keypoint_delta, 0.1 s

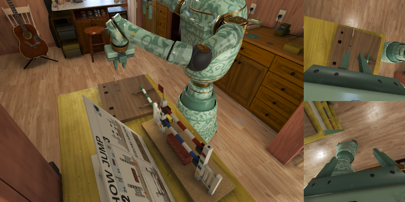R -31 273 1147, 0 100 0, -32 0 95, 110. L -147 377 680, -16 91 38, 91 -1 40, 26. Base. Camera 559, 0 65 76, 100 1 0

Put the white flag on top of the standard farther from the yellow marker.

R500500500 L476539532498497504497496506 B500500500
